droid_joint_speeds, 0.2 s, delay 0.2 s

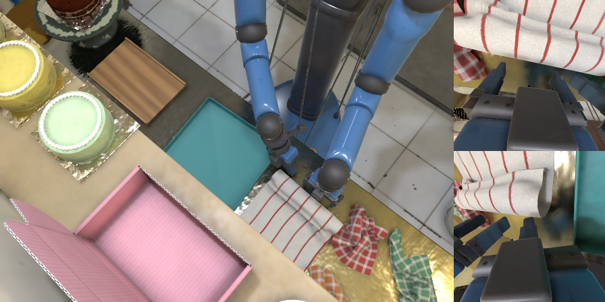R joints -40 4 90 19 -70 49, 392 138 860, 10 49 -87, -17 -85 -50, 0. L joints 6 -3 104 0 -102 -16, 416 248 871, -1 0 -100, -17 -98 0, 94. Torso joints 766. Base. Camera 769 198 2078, -25 -22 -94, -53 85 -5

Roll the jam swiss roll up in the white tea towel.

[-0.01, 0.02, -0.08, 0.00, 0.06, -0.01, 1.00, 0.00, 0.00, -0.06, 0.00, 0.07, 0.00, 0.00, 0.000, 0.000, 0.000, 0.00]
